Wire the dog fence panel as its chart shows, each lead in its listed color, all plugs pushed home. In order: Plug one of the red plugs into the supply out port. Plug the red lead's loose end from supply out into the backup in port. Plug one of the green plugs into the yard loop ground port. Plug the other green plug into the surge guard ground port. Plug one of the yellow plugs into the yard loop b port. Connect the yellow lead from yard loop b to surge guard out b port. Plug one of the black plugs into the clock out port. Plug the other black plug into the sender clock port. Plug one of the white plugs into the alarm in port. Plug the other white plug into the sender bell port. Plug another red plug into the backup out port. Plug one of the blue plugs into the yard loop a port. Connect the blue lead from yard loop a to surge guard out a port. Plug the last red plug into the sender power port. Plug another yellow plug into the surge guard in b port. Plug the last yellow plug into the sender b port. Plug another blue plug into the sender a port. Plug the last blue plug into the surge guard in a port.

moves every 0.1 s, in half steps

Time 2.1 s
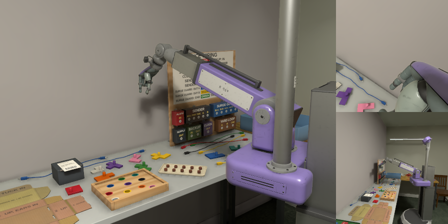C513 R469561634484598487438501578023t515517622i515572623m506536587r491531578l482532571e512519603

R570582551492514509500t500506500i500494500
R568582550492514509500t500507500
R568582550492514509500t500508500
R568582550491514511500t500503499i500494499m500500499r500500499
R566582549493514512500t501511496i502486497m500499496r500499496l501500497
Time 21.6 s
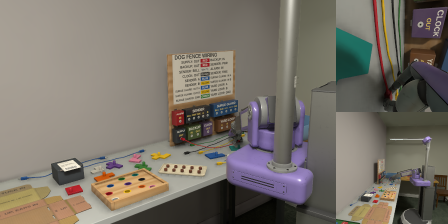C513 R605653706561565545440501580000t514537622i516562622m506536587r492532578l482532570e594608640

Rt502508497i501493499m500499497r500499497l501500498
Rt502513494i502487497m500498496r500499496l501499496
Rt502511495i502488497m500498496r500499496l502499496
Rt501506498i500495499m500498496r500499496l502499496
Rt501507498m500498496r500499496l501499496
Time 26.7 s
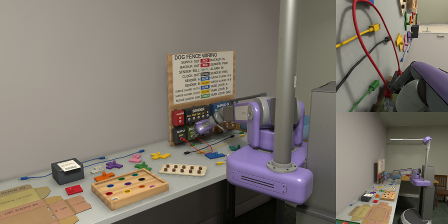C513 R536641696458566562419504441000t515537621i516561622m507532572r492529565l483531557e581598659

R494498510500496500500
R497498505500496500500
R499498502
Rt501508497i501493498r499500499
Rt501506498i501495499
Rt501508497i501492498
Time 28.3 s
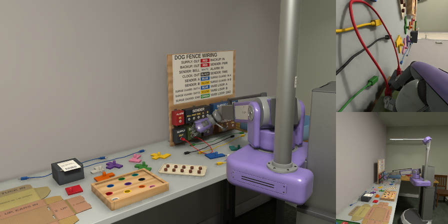C513 R535640700452567557425503434000t516540620i518562622m507533570r492529564l483531557e580598667

R493502519500494500500
R495502520502494501500
R495502520
hold
R495504516
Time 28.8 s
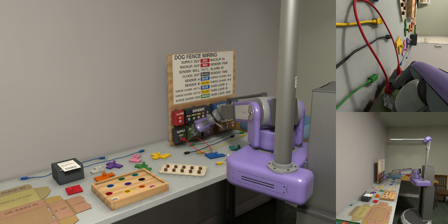C513 R534640701449566555428503430000t519542619i517563623m507533570r492529564l483531557e580598670

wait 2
R499504506501500498500t500512494i502482495r500500499
R501504498t500499500i500499500r500500501l500500501
R500504496i500501500r499500500l499500500
R500502496r500500499l501500500
R502500497t501500500r500500499l501500500
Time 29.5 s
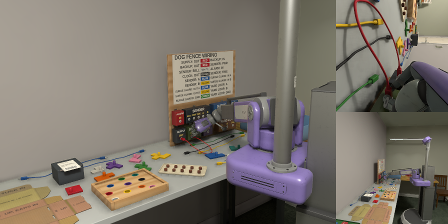C513 R534641701450567555428504430000t519540620i517566623m507533570r492529565l482531557e580598669

R503498495t500499500i500501500
R504490493t500497500i500503500
R506482490500502500500i500503500
R510476487499514502500t500496500i500501500m500500503r500500502l500500502
R511476486499526502500t498493501i499500500m500502508r500499505l500499505
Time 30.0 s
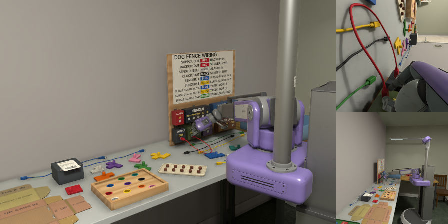C513 R536638699452567557426503433000t519537620i517569623m507532571r492529565l483531557e581596666

R512478488500534500500t498492502m499502511r499501509l500501506
R511482493500536500500t497494502i498499500m499502511l500500507
R513486498500538500500t498496501i499499500m499502507r499502505l500502508
R512488503500538500500m500501503r500501503l500501503
R513490505500540500500m500501503r500501503l500501502
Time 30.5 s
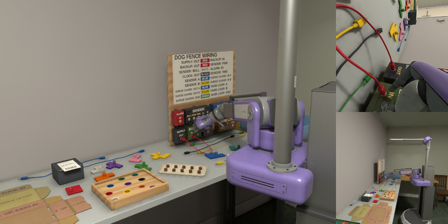C513 R539634698471567568409503459008t516529622i515568623m506535584r491530575l482531567e581592653

R512492507500538500500m500501502r500501502l500501502
R507494504500524500500l500501504
hold
hold
hold
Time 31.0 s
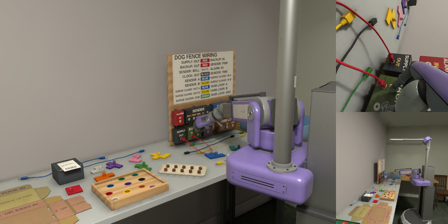C513 R541633700484567572403503475009t516528622i515568623m506536586r491532578l482532570e579591648

B499498500
B496490500
B492479500
R505500503 B488469500
B485461500
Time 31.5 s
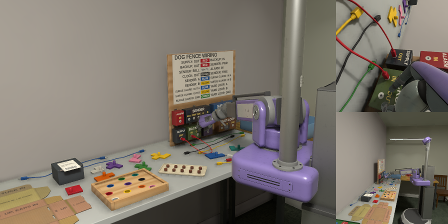C513 R549633704484567572403503475009t516528622i515568623m506536586r491532578l482532570e587591653

B483453500
B480447500
B479444500
B478443500
B479444500
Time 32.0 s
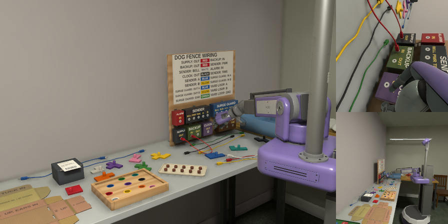C513 R576633719484567572403503475009t516528622i515568623m506536586r491532578l482532570e614591668

R501498498 B480446500
B482452500
B484458500
B487467500
B491476500
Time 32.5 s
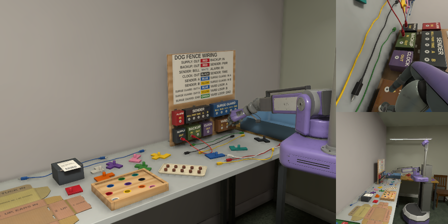C513 R600633732483567572403503475009t516528622i515568623m506536586r491532578l482532570e637591681

B495487500
hold
hold
hold
hold
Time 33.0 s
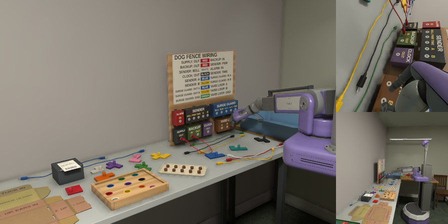C513 R602633733484567572403503475009t516528622i515568623m506536586r491532578l482532570e640591682

R504498505500516500500
R508498510500530500500
R509500512499538502500
R509500512500540500500
R509502512500540500500
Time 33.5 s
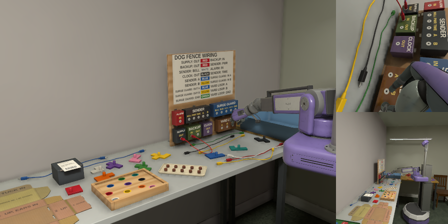C513 R605634736500568573400502498009t516528622i515568623m506536586r491532578l482532570e636591678

R509502512500538500500
R510504515500538500500
R510504515500540500500
R508504514500540500500
R509504512500538500500
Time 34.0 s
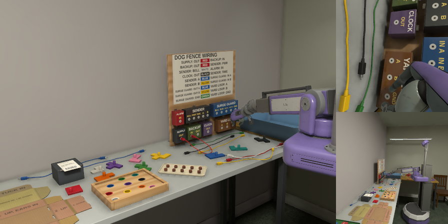C513 R608635740525568569405502532009t516528622i515568623m506536586r491532578l482532570e629592675

R509506512500538500500
R508508514499538502500
R508508514499540502500
R510508515500540500500
R512506514500540500500
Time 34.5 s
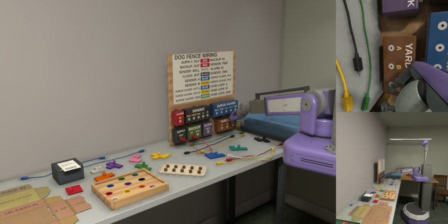C513 R611637743545569557420502561009t516528622i515568623m506536586r491532578l482532570e619594677

R511508513500540500500
R511508513502540501500
R512508514502540501500
R515508514502538501500
R516510512500532500500
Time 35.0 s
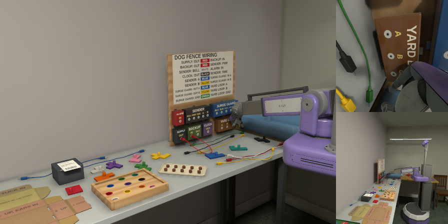C513 R614640746560570539445501584009t516528622i515568623m506536586r491532578l482532570e610596682

R509508508500520500500
R503502502
hold
hold
hold
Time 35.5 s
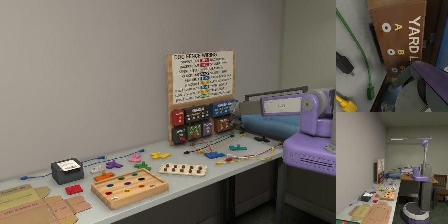C513 R615641747563570533453501588009t516528622i515568623m506536586r491532578l482532570e608597684

R504516505
R508532510500502500500
R508544510
R504544505
R501536503
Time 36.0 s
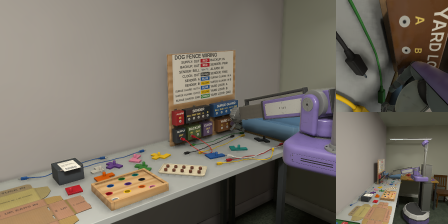C513 R616650749564570533453501589009t516528622i515568623m506536586r491532578l482532570e608604686

R502526501
R501514498
R501504498
hold
Rt500501501i500497500
Rt501504500i501494499
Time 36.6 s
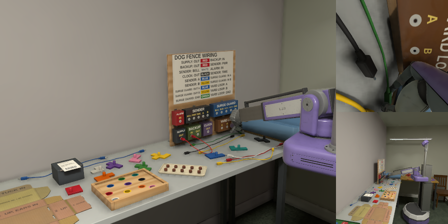C513 R616652749564570533453501589007t514529622i515566623m506536586r491532578l482532570e608607687

hold
Rt501505500
Rt501504500i500502500
Rt500504500
Rt500505500i499503501
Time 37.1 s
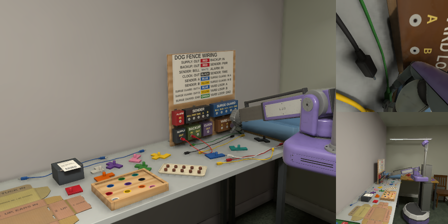C513 R616652749564570533453501589001t514534622i516564622m506536586r491532578l482532570e608607687

Ri499503501
Rt501505500i500501500
Rt501505500i500497500
Rt501505500
Rt501502499i500503500
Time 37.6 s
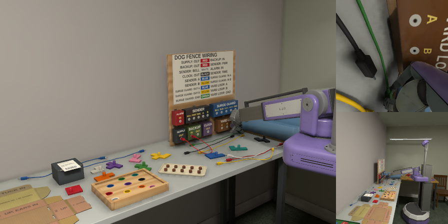C513 R616652749564570533453501588000t514538623i515565623m506537587r491532578l482532570e608607687

Rt502507497i501497500m500499499r500499499l501500500
Rt502513494i501490498m500498496r500499496l501499497
Rt503518492i503483496l501499496
Rt502512496i501489498m500498496r500499496l501499496
Rt501508498i500495499m501498496r500499496l501499496
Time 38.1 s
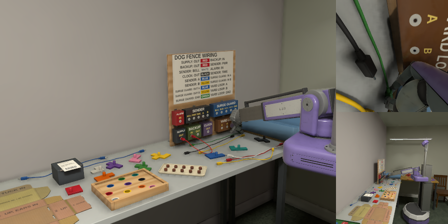C513 R616652749564570533453501589000t515540622i516564622m506536584r492530574l483531565e608607687

Rm501498496r500499496l501500496
Rm500498496r500499496l501500496
Rm500498496r500499496l501500497
R501494498m500498496r500499496l500500497
R501484498
R508472491m500499496r500500497
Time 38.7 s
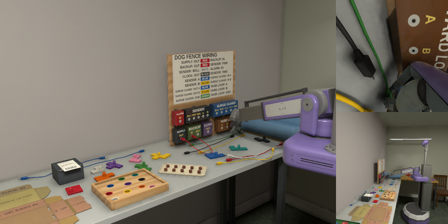C513 R616651749564570533453501588000t514540622i516564622m506535581r492529568l483531559e608606687

R519464476501498498500
R528458461498490499500m500499496r500500497
R533454452497476498500m500499496
R533452452497466498500
R531454456497462498500t501510496i501494499m501499496r500501498l501500501
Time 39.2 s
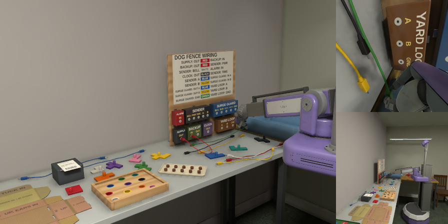C513 R622641740560569541441503581000t515540622i515564622m506534576r492529566l483531558e618597676

R532458458497462498500t501511495i501492498m501499496r500501497l501500500
R530458462498462496500t502513495i502490498m500499496r500500497
R527456463496460495500i502487497m500499496l501500499
R527454463496460495500t502514494i502485497
R526454464498460496500t502515493i502484496
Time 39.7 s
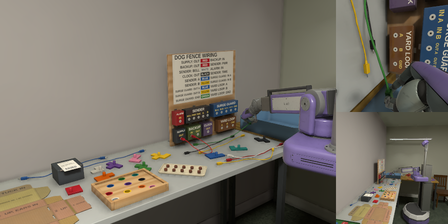C513 R629631731545569556418507557000t515542622i516564623m507533571r492529564l483531557e635586665

R525452466498460496500
R521450468498460496500
R519448469498460496500
R512448477498460496500
R501446487497460493500
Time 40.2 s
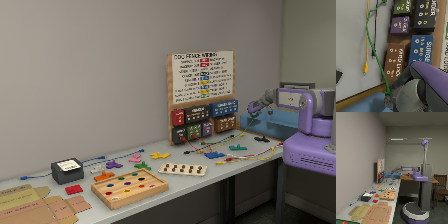C513 R633618724527569568404511527000t514542621i516564622m507533571r492529564l483531557e649575660

R486456503499460495500
R473478521499460495500
R466502533499460495500
R465518539499460495500
R467528539500460496500
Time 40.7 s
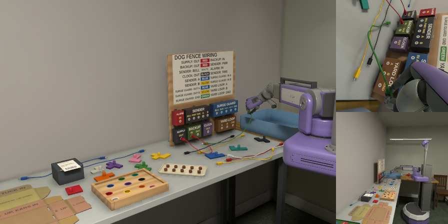C513 R626614729506568573402516493000t514542621i516564622m507533571r492529564l483531557e651571672

R471534536500462496500
R473538533500462496500
R475540530500460496500
R478544529502460497500
R481546528502462497500
